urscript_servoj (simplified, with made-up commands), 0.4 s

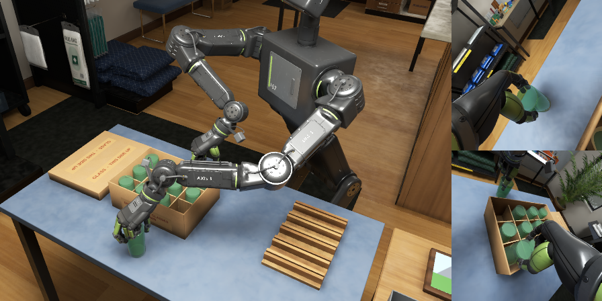R joints 103 4 -117 115 -121 84 -48, 423 17 143, 1 0 -100, 97 -24 1, 28, tips 15 17 124, 15 76 125, 7 45 63, -10 42 56, -22 42 51. L joints 64 13 -60 52 34 -60 37, 707 121 87, -1 0 -100, -100 0 1, 51, tips 15 -11 125, 24 -78 126, 6 -76 125, -10 -40 66, -21 -39 59. Torso joints 465. Base. Camera 906 922 981, -43 -68 -60, -86 51 3
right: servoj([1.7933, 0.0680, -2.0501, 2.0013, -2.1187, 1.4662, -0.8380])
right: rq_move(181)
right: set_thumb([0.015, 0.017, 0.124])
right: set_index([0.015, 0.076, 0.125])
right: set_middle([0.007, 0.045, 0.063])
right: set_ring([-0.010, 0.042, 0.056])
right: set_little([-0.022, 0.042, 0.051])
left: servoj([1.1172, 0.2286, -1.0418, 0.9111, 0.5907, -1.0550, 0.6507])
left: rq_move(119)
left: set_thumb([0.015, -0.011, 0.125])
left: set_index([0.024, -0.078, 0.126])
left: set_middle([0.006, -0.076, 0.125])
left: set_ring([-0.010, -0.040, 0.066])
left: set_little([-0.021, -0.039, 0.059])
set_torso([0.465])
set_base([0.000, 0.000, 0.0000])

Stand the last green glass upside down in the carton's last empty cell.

right: servoj([1.6410, 0.0737, -2.0691, 1.9534, -2.2575, 1.4988, -0.8375])
right: rq_move(221)
right: set_thumb([0.017, 0.036, 0.121])
right: set_index([0.017, 0.056, 0.121])
right: set_ring([-0.010, 0.043, 0.056])
right: set_little([-0.021, 0.042, 0.051])
left: servoj([1.1198, 0.2314, -1.0629, 0.9039, 0.6017, -1.0446, 0.6599])
left: rq_move(168)
left: set_thumb([0.017, -0.037, 0.121])
left: set_index([0.023, -0.069, 0.124])
left: set_middle([0.006, -0.068, 0.122])
left: set_ring([-0.010, -0.040, 0.063])
left: set_little([-0.020, -0.039, 0.056])
set_torso([0.466])
